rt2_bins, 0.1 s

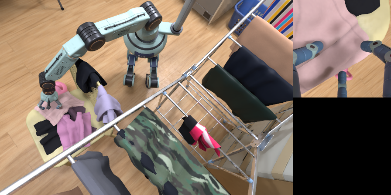R 465 -590 510, 28 -27 -92, -30 -94 19, 75, tips 0 -46 146, 39 23 147, -39 23 146. Camera 745 -54 1552, -34 8 -94, -4 99 10

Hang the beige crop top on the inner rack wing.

0 128 128 126 128 128 128 120 128 128 128 128 128 128 128 128 128
